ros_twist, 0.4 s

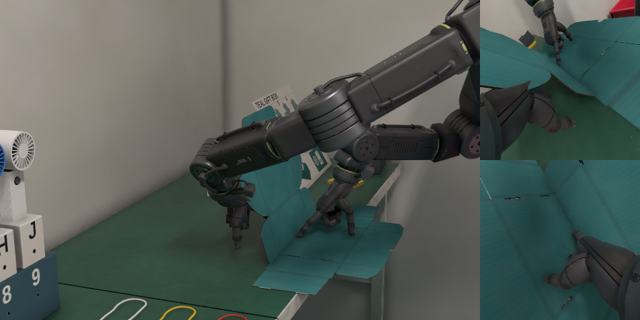R 390 -41 808, -29 -12 -95, 87 38 -32, 48, tips 19 18 105, 21 126 73, 4 30 61, -8 28 56, -17 28 52. L 537 165 844, 0 5 -100, 15 99 5, 51, tips 16 -13 105, 26 -124 76, 4 -30 61, -7 -28 56, -16 -28 53. Base. Camera -2 1522 1369, 36 -90 -24, -93 -37 -1

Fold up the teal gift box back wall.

right_twist: {linear: {x: 0.017, y: -0.099, z: 0.003}, angular: {x: 0.00, y: 0.02, z: 0.22}}
right_gripper: {position: 0.031}
right_thumb: {thumb_x: 0.000, thumb_y: 0.000, thumb_z: 0.000}
right_index: {index_x: 0.003, index_y: -0.025, index_z: 0.026}
right_middle: {middle_x: 0.000, middle_y: 0.000, middle_z: 0.000}
right_ring: {ring_x: 0.000, ring_y: 0.000, ring_z: 0.000}
right_little: {little_x: 0.000, little_y: 0.000, little_z: 0.000}
left_twist: {linear: {x: 0.008, y: 0.001, z: -0.002}, angular: {x: 0.00, y: 0.00, z: 0.00}}
left_gripper: {position: 0.048}
left_thumb: {thumb_x: 0.000, thumb_y: 0.000, thumb_z: 0.000}
left_index: {index_x: -0.001, index_y: 0.005, index_z: 0.008}
left_middle: {middle_x: 0.000, middle_y: 0.000, middle_z: 0.000}
left_ring: {ring_x: 0.000, ring_y: 0.000, ring_z: 0.000}
left_little: {little_x: 0.000, little_y: 0.000, little_z: 0.000}
cmd_vel: {linear: {x: 0.000, y: 0.000}, angular: {z: 0.000}}
